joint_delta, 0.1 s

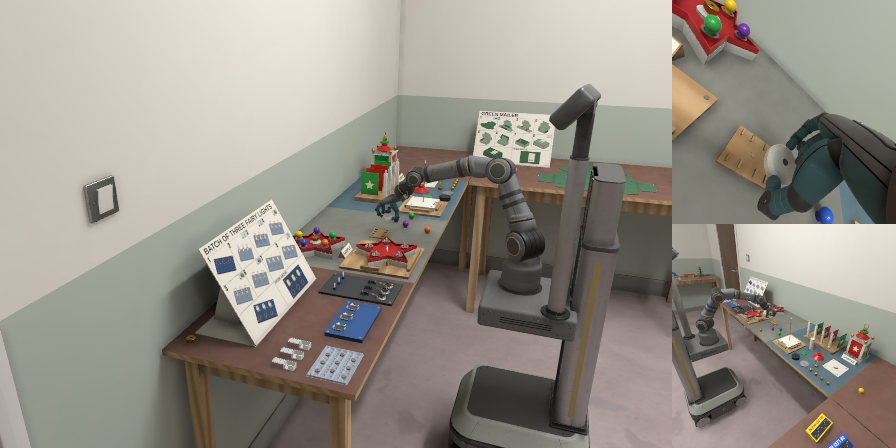R joints 44 24 36 88 -20 35 9, 581 -123 846, 1 0 -100, 98 -19 1, 23, tips 14 15 91, 13 64 92, 5 37 55. Torso joints 349. Base. Camera 26 1868 1640, 34 -87 -37, -93 -36 -1

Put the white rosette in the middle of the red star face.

R404408473590458499660485t500503499i500496499m500500500 B500500500
